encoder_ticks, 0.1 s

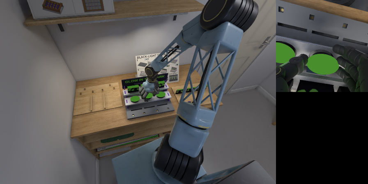R joints 50 40 38 125 -48 30 -65, 557 -153 979, 1 2 -100, 1 100 2, 66, tips 0 -44 175, 30 32 176, 0 45 178, -30 46 178. Torso joints 634. Base. Camera 11 174 1781, 59 -25 -77, -38 -92 0
2612,2501,2481,3471,1507,2395,1308,66,0,-44,175,30,32,176,0,45,178,-30,46,178,634,0,0,2048

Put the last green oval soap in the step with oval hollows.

2605,2511,2470,3466,1499,2388,1313,51,0,-27,172,30,33,176,0,31,176,-30,30,176,634,0,0,2048
